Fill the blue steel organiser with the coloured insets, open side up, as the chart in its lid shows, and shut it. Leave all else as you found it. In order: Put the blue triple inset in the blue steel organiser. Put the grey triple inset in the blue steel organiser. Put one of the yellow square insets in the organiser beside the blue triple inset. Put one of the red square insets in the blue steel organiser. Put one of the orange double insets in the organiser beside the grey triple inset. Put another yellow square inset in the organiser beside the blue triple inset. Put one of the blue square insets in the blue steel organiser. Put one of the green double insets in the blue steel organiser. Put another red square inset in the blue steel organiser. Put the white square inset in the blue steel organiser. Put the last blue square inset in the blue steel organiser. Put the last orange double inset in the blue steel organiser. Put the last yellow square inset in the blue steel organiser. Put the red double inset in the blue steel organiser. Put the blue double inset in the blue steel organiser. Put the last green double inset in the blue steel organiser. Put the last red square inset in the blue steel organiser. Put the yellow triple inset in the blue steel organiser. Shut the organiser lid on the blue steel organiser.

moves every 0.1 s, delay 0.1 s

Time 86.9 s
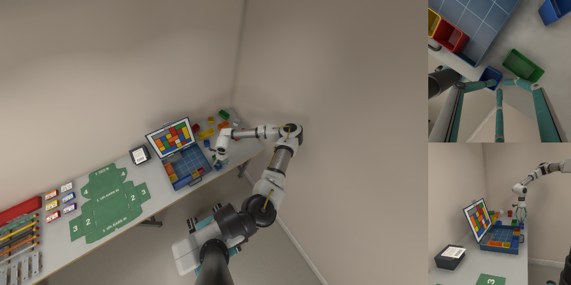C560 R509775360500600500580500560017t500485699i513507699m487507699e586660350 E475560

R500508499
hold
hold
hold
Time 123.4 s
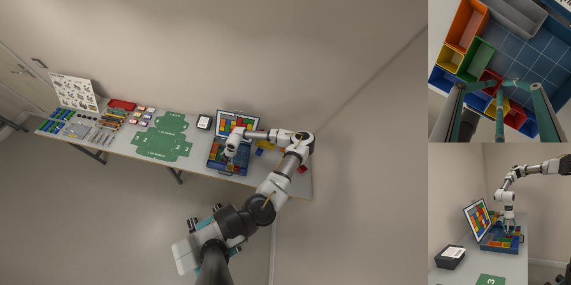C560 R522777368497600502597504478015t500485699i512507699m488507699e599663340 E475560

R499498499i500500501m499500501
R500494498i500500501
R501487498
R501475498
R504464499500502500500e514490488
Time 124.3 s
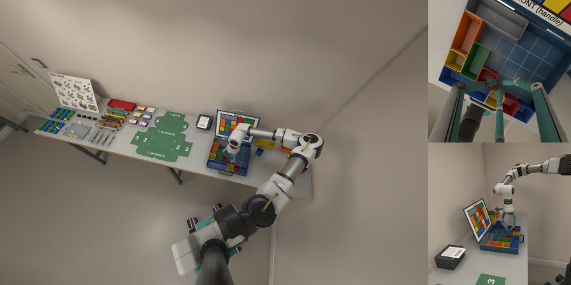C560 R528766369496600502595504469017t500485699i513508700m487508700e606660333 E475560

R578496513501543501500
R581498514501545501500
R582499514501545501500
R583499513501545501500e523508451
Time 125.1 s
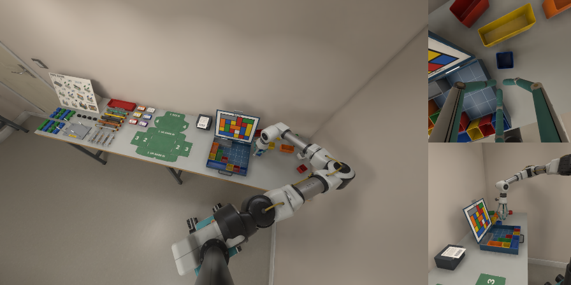C560 R581764379498600508523508403017t500485699i513508700m487508700e626665298 E475560

R583498500502545499500e509506468
R583498497502545499500e507506472
R583498495502545499500e505505478
R583499494501546498500e503504485
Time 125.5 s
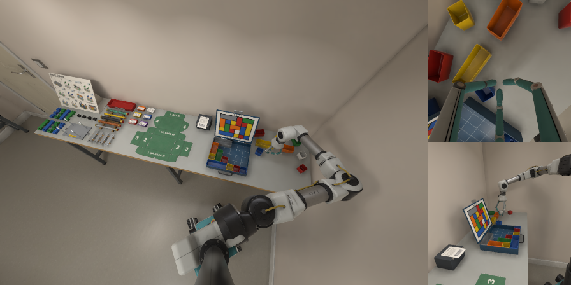C560 R608764380503599510474510404017t500485699i513508700m487508700e629666289 E475560

R583499493501546498500e502502489
R583499494502545498500e501502496
R582499494502545498500e499503502
R580499495502544498500
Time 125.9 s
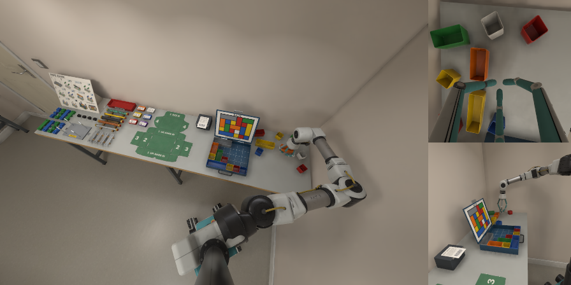C560 R635764378508599508431512429017t500485699i513508700m487508700e629667285 E475560

R567499496502539498500
R552502496501532498500
R535503497501522499500
R523505497501513499500
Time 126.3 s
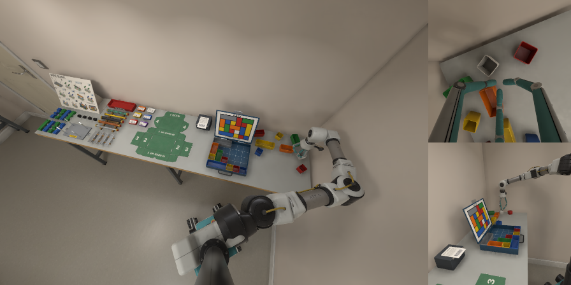C560 R656766377512599505408513463017t500485699i513508700m487508700e628668289 E475560

R513508498
R507511498
R502512499
R500511498
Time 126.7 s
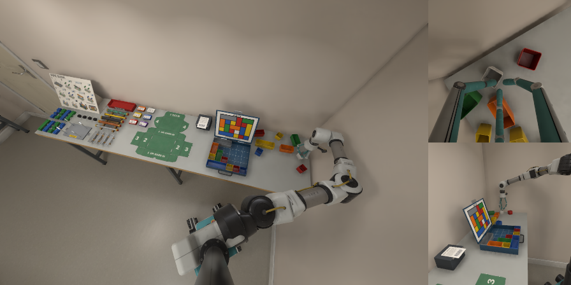C560 R661769377513599504405514471017t500485699i513508700m487508700e628668291 E475560

R498507499
hold
hold
R498499498
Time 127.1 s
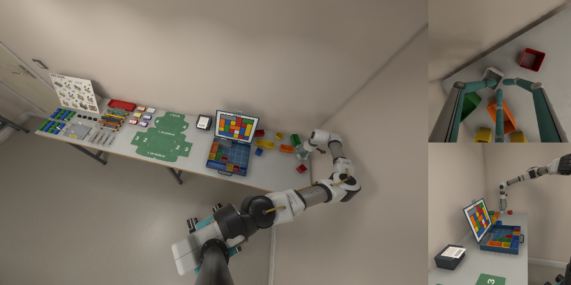C560 R662772377513599505405514471017t500485699i513508700m487508700e627668292 E475560

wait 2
R498505498
R498511498499499500500e497506513
R498516498
R498516498
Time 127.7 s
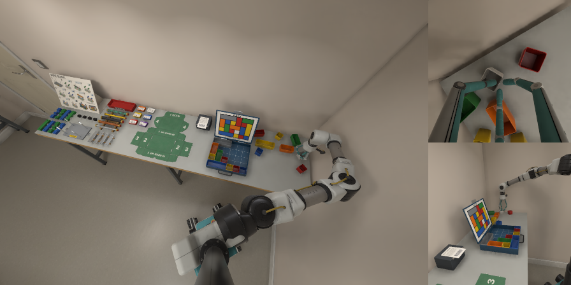C560 R662773377513599504405514470017t500485699i513508700m487508700e627668292 E475560

R498511498
hold
hold
hold
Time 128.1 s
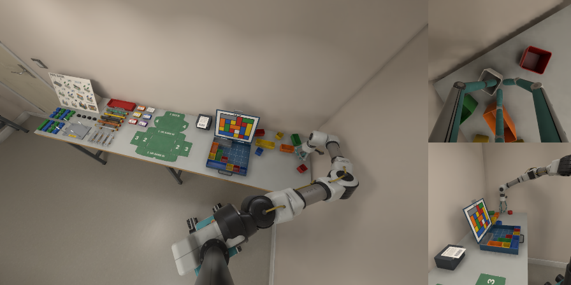C560 R662777376513599504406514470017t500485699i513508700m487508700e627668294 E475560

hold
Rt500502500i497499500m503498500
Rt500504500i495497500m505497500
Rm505497500
Rt500504501i495497500m505497500
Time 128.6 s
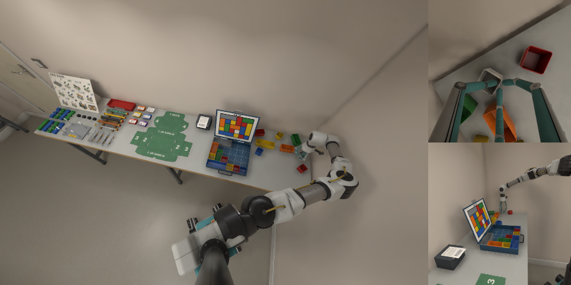C560 R662777376513599504406514470012t500487699i511506700m489506700e627668294 E475560

Rt500504501i495497500m505497500
Rt500505500i495497500m505497500
Rt500503499i498499499m502499499
Rt500508496i492495495m509494495
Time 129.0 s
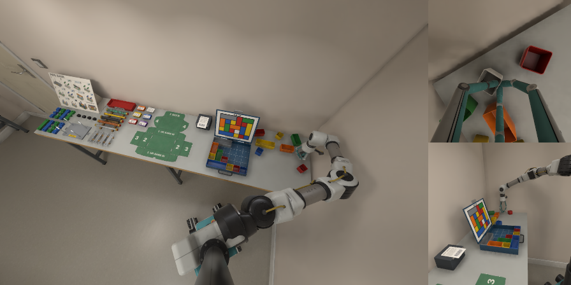C560 R662777377513599504406514470002t500490701i506504700m494504701e627668294 E475560

Rt500514494i484490492m516490491
Rt500518493i480487490m521487489
R498496498m520487490
R498488498m520488490
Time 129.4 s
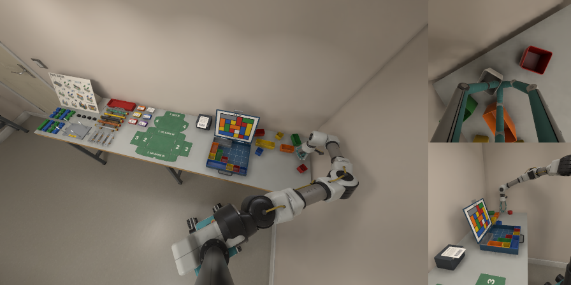C560 R662777376513599504406514470000t500492699i504503699m496503699e627668294 E475560

R497476498
R497455498
R494441497500499500500
R479447496500490500500e504498480
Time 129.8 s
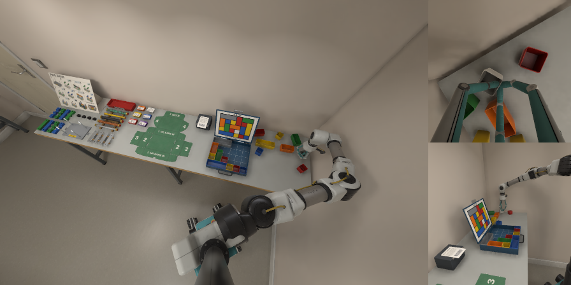C560 R661769376513599504406514470000t500493699i504503699m496503699e628666290 E475560

R460464494499479500500
R440482494499466500500
R427492492499457501500
R419496491499452501500e503501483
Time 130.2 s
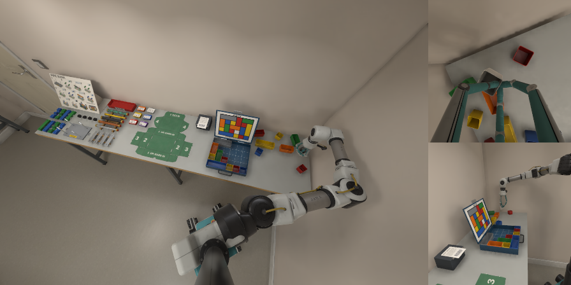C560 R648759376512599507416514448000t500493699i504503699m496503699e629667282 E475560

R415498491499450501500e502501488
R414498491499449501500e501501494
R413498492499449502500e500500501
R413498492499449502500e499499508
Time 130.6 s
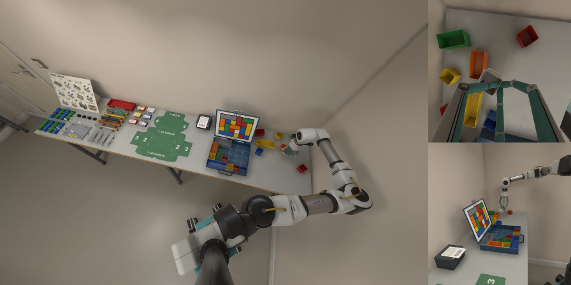C560 R622757374507599511456513411000t500493699i504503699m496503699e630666279 E475560

R413499492499449502500e498498515
R413499492499449501500e497499521
R413499492499449500500e495498529
R413498492499449500500e493496536
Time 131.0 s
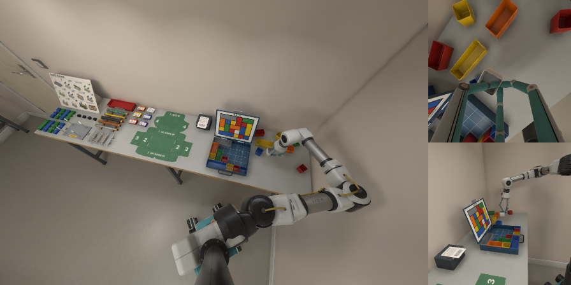C560 R594758371499599512510512401000t500493699i504503699m496503699e629666285 E475560

R413498492499449500500e490494543
R413499492498450500500e486495550
R413499492498450500500
R414498493499450500500
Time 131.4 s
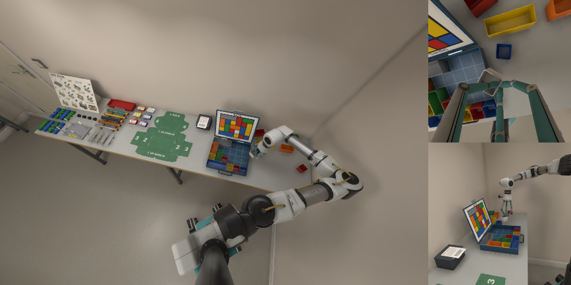C560 R570758370495599509556510418000t500493699i504503699m496503699e627664295 E475560

R418499493499452500500
R433500493499459500500
R450501494499467501500
R467503495499479501500
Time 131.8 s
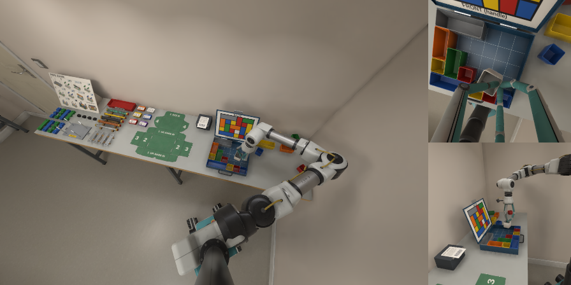C560 R544758367492600504590509457000t500493699i504503699m496503699e619662315 E475560

R478505496
R487507498
R493509498
R497507499
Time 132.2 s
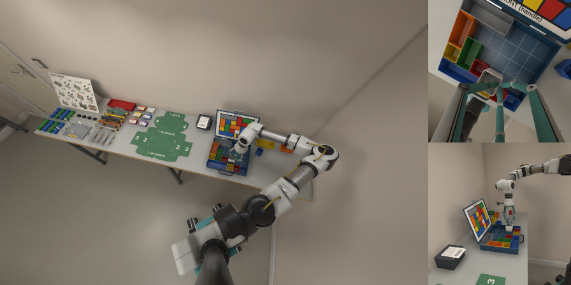C560 R535760366491600501596509475000t500493699i504503699m496503699e614662323 E475560

R499504498
hold
hold
hold
